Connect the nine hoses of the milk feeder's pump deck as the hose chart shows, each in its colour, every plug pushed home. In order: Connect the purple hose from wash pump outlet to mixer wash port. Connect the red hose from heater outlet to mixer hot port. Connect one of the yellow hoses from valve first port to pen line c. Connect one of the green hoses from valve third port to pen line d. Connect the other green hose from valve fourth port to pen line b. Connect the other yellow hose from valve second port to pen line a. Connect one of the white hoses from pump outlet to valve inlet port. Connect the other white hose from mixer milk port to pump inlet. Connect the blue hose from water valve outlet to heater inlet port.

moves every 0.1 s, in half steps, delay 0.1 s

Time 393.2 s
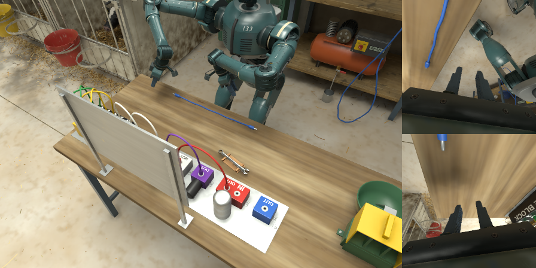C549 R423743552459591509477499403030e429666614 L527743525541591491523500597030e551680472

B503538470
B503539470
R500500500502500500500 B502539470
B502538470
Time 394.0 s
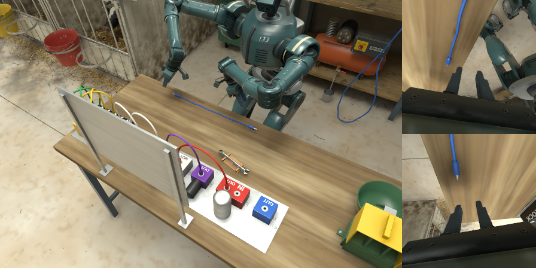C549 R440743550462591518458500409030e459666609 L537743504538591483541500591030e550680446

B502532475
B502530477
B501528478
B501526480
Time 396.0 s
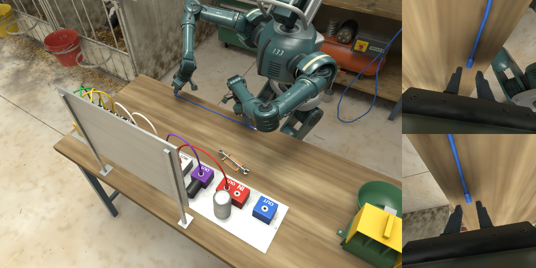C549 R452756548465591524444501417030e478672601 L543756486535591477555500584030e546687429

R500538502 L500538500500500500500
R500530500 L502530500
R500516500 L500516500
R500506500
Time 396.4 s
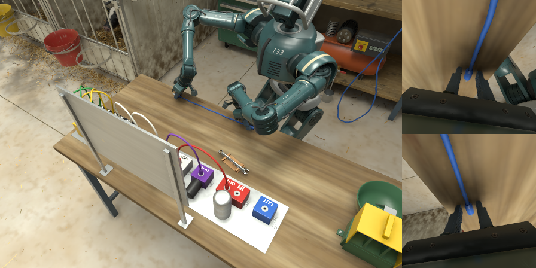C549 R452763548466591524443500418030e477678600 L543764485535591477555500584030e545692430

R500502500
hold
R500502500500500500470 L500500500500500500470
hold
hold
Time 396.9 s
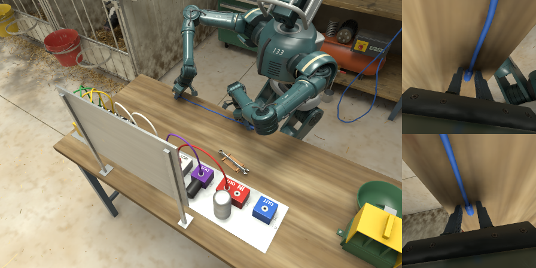C549 R452763548465591524443500418030e477678600 L543764486535591477555500584021e545692430

hold
hold
hold
hold
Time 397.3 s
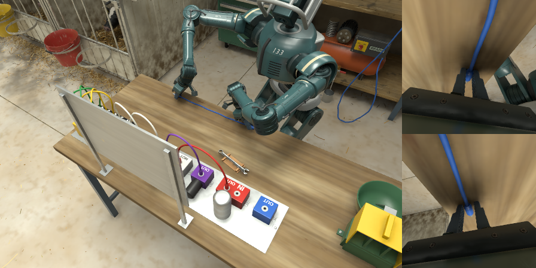C549 R451763548465591524443500418018e477678600 L543764485535591477555500584014e545692430

hold
hold
hold
R500490500491500498500 L498488500500500508500
R502476500482502494500 L496474499500500516500
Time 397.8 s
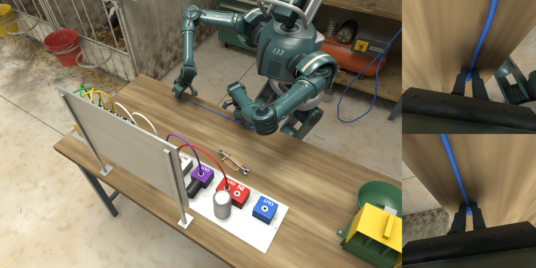C549 R451763548465591524443500418014e477678600 L543764485535591477555500584014e545692430

R502460498476502491500 L494462499499500525500
R501452496471502488500 L491454496499500531500
R498450492468506486500 L486452491499500535500
R498450490466508487500 L478452484501500534500
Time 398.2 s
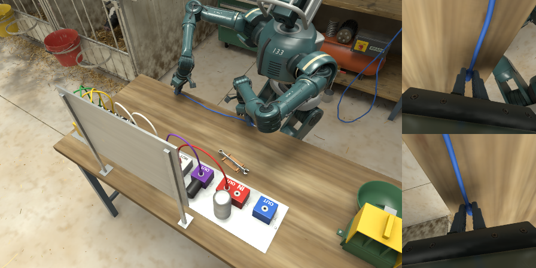C549 R452754547473596505441488420014e482676614 L541755485515596476553512584014e548683426

R495454487467510489500 L471454478501500533500
R494456483469514488500 L465458473501500533500
R494460481469516490500 L461460470501502533500
R493462479469516490500 L456464467503502532500
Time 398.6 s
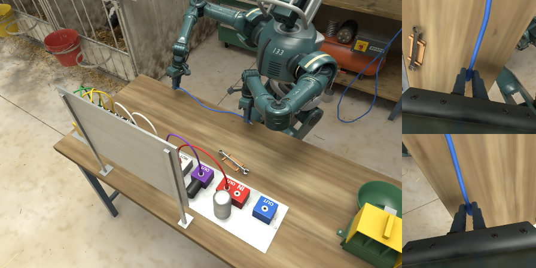C549 R451745545480597486434476429014e485677621 L535746480493597477549523584014e554677421

R493466477469518490500 L452466466505502532500e554484468
R493468477471520490500 L452468466505502532500e556490467
R494470475471520490500 L449470464504500530500e555496470
R494472473472520492500e506498511 L450472466506500527500e554500474
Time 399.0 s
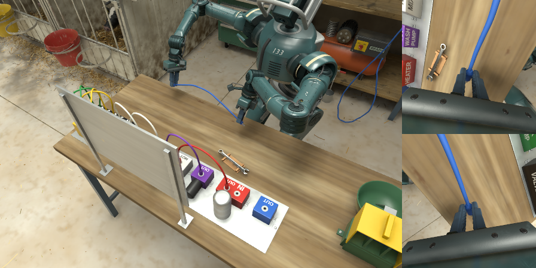C549 R449737539484592465421467448014e488678627 L524737471467592480542534584014e569674412

R492476471472522492500 L446474467508500527500
R493476469472522492500 L443476465508500529500
R493478469474524493500 L446478467510500526500
R493478467474524493500 L446480469510498526500
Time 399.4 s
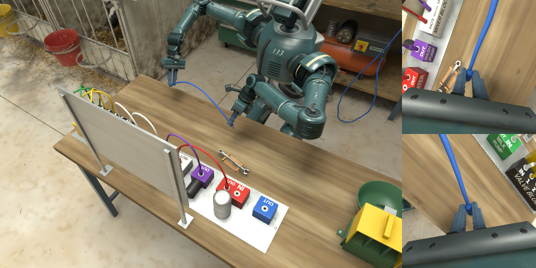C549 R448731533483584448412463470014e489679628 L512731463448584484535537586014e580676408

R494482464474524493500 L444482469511498524500
R494484464474524493500 L443482472513498524500
R496484464474524493500 L443484474513498524500e525512491
R494484462476526493500 L445486475513496524500
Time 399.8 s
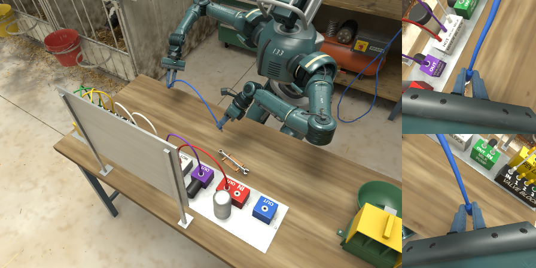C549 R447728526477575438407464491014e489679628 L501728457436576490528536589014e585680406

R494488462476526493500 L448486477515496521500
R496490462476526493500 L448488479516496519500
R495488460474526493500 L449490481516494519500
R497490458474526491500 L450490484517494521500
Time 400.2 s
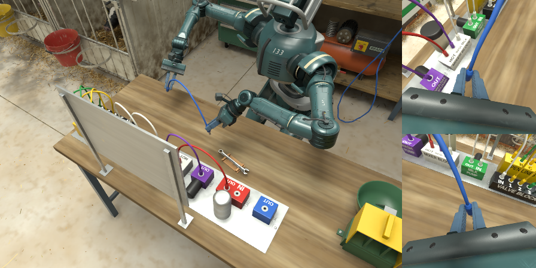C549 R445724517466563430406471519014e487680625 L488724451423564496519528594014e587684405

R497492460476524491500 L452492488518494518500
R499494459476526491500 L453492490520492516500e488516501
R499494459476526491500e484526473 L456494493520490516500e484512501
R499494459476526491500 L458496497520490516500
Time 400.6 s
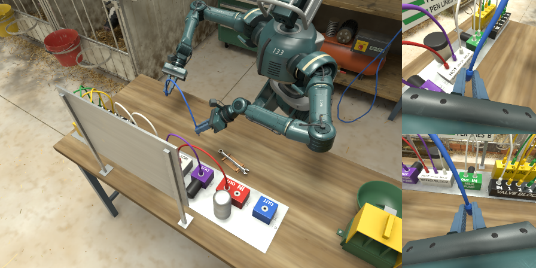C549 R445723507457552427410483541014e483685619 L477723448415553499510517598014e585688405

R498496462477524491500 L463496500519490514500
R499496466477522491500 L467496499519492512500
R498498474482518494500 L476496501514494509500
R500498484489512496500 L484498501510494506500
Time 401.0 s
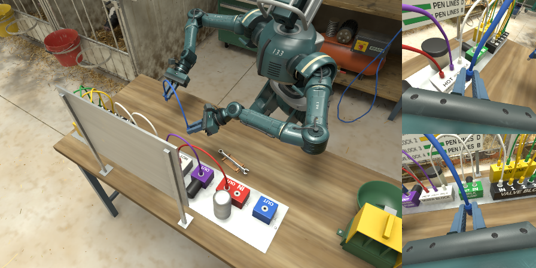C549 R445722499447543427418497557014e481693613 L470722447410545500502503600014e581693406

R500498492493506497500 L492498500
L498500500502500502500
hold
L500500500500500500500
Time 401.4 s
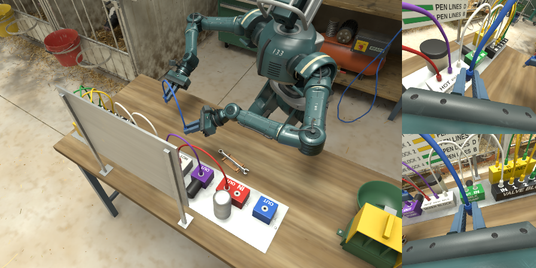C549 R445722498445541427420500560014e480694612 L468722448409542500500500600014e581694407

hold
B496503507
B489509521
B482515536
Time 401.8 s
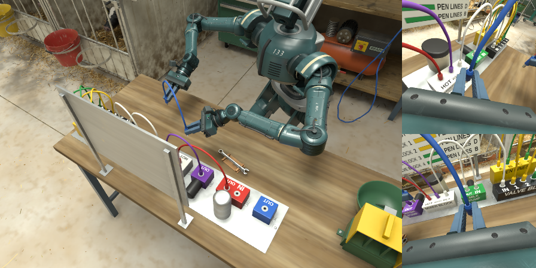C549 R448722494447541426419501558014e481694609 L473722444410543498497500600014e587694406

B475520548
B469523558
B465526566
B462528571
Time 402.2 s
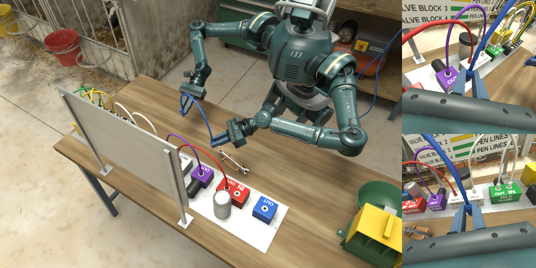C549 R474722468461541418410500543014e486694587 L506722423411543482481500598014e625694405

B462528572
B463527570
B466525565
B470522557
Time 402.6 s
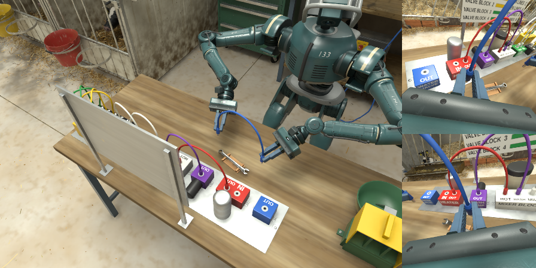C549 R507722444477541412403500526014e495694566 L548722407416542466462500593014e662694410

B476518547
B482513534
B490508519
hold
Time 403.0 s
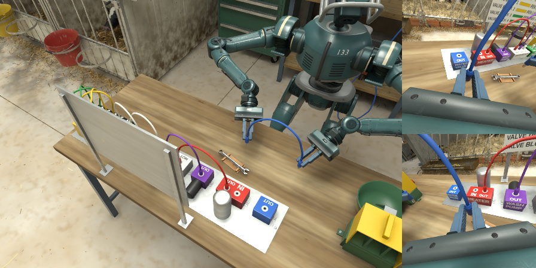C549 R533721432488541410401500513014e506694549 L578722401421542455450500587014e696694421

hold
hold
hold
hold
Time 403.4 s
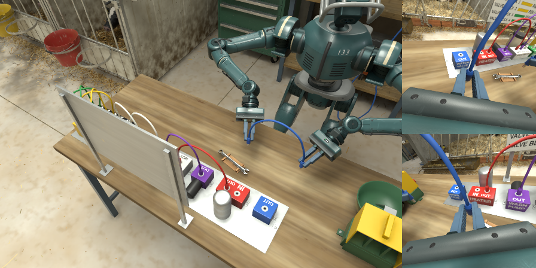C549 R532722432489541410401500513014e506694549 L577722401421543455450500587014e695694421

hold
hold
hold
R486504481 L487504478498498502500
R468510458498502500500 L472508455
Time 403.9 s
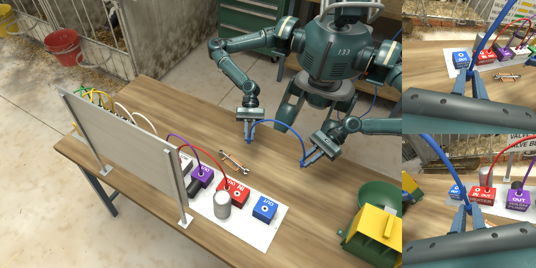C549 R531722431488541410401500513014e506694548 L577722399421542454450500587014e695694421

R457516436498504500500 L454516438499498504500
R454520422498504500500e513506440 L442522431497498505500e443512494
R462528412e521506426 L430530433e427512495
R474532408e529510418 L422532443498498502500e414514498
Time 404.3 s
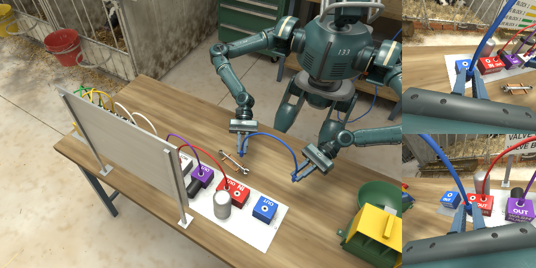C549 R522726414486540409401500515014e510696535 L565727384421539453449500586014e682697419

R483534412e534512421 L422534452
R487532421e537512426 L429532458
R490530435e535508437 L443528465
R490526445 L453526471
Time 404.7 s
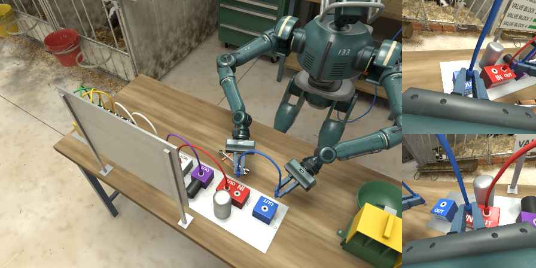C549 R519734397486540409401500515014e518698519 L550734375421539452448500586014e664699421

R490520455 L462524476
R490518465 L469520480
R496510480 L483512487
hold
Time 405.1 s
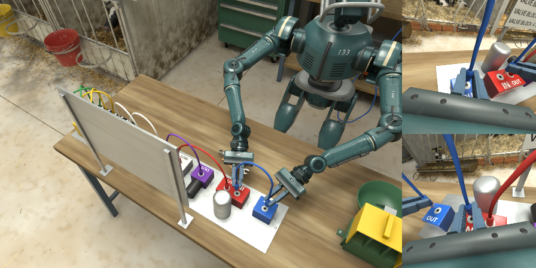C549 R517737389486540409401500515014e523699512 L543738370421538452448500586014e655700423

hold
hold
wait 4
L498500500
hold
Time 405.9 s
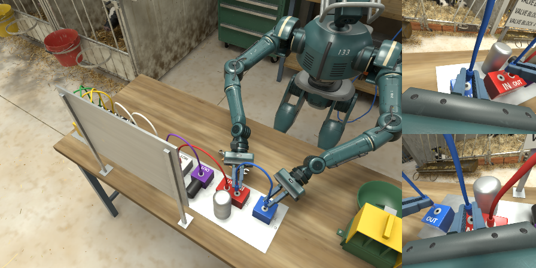C549 R517737389486540409401500515014e523699512 L543738370421538452448500586014e655700423

hold
hold
R502504502 L500502502
R503508503498502500500 L501504506
R503508503496502501500 L501508506500500498500
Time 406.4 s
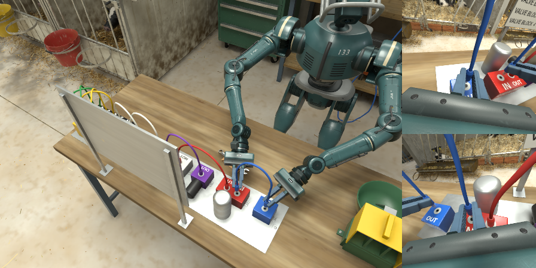C549 R517738389486539409401500516014e523700512 L543738371421538452448500586014e655701423

R502510502 L501510504
R502512500 L500512502
R502516500 L500514500
R502514500 L500514500
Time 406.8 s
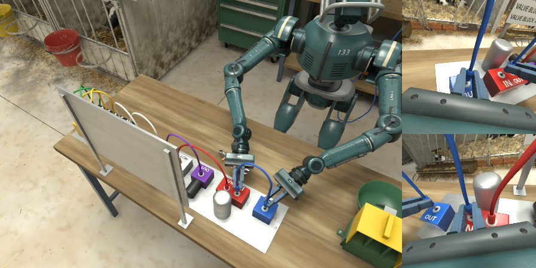C549 R518741390485538409401500516014e524704513 L543741371421539452448500586014e655702424

R500514500 L498514500
R500520500 L500518498502500500500
R498526500502500502500 L500524498502500498500
R496536501 L502534498
